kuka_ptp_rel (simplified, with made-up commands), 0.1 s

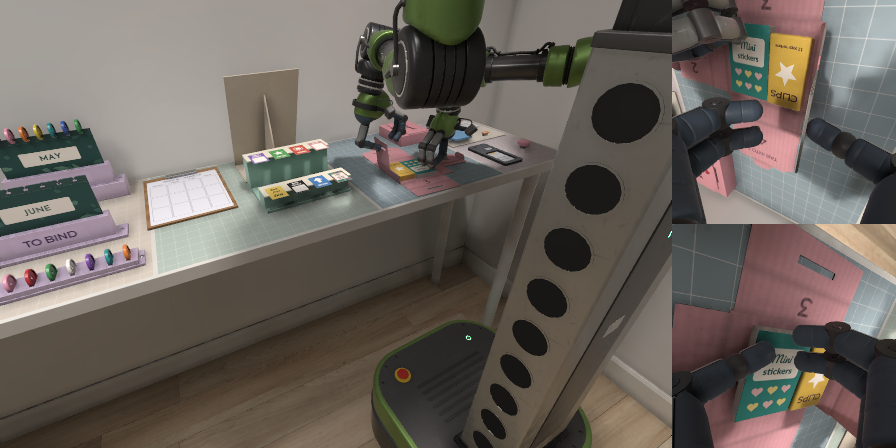R joints -29 -12 97 -10 -86 -80, 317 -27 822, -17 47 -86, -30 81 51, 13, tips 0 -15 129, 12 15 131, -12 15 131. L joints -23 -7 103 -15 -100 -74, 385 62 883, -4 -42 -91, 9 90 -42, 32, tips 0 25 130, 12 -24 131, -12 -23 131. Torso joints 754. Base. Camera -303 576 1199, 74 -39 -55, -48 -88 -3

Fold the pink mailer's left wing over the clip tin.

R: GRIP(34.5)
L: PTP_REL {A1 -2.01, A2 0.83, A3 -1.26, A4 0.21, A5 -0.05, A6 2.09}
L: GRIP(32.4)
